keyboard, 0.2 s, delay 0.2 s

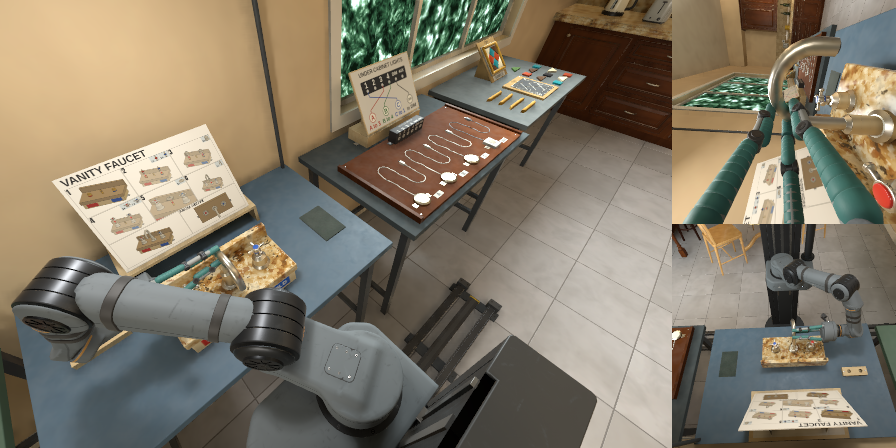R -298 568 411, 71 0 70, 51 69 -51, 24. Base. Camera 808, 0 74 67, 100 0 0

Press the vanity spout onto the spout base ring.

> f1 z27
